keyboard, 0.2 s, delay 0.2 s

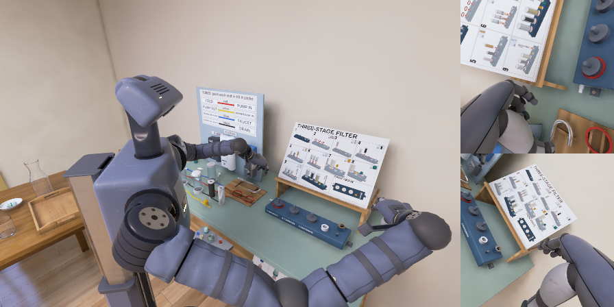R 426 481 516, 25 91 34, 11 -38 92, 96, tips 15 -12 123, 21 106 124, 4 106 125, -13 107 122, -28 104 102. L 117 575 1011, -7 93 35, -98 0 -20, 45, tips 15 -6 124, 15 -88 126, 6 -44 74, -10 -40 66, -21 -39 59. Base. Camera 742, -1 41 91, 100 3 0

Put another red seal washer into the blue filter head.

L> a26 f24 w12 q3
